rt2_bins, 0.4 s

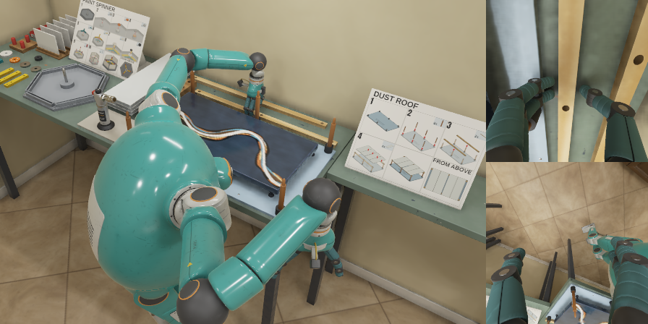R 216 -442 1136, 0 0 -100, -93 37 0, 126, tips 0 -75 146, 12 74 147, -12 74 147. L 491 514 879, 0 0 -100, 80 60 0, 38, tips 0 28 146, 12 -27 146, -12 -27 146. Base. Camera -172 -975 2000, 29 70 -65, 93 -36 3

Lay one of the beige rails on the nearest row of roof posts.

0 128 128 128 128 128 128 0 128 128 128 128 128 128 128 128 128 128 128 126 129 129 130 182 128 126 128 128 129 128 128 129 128 128 128 128
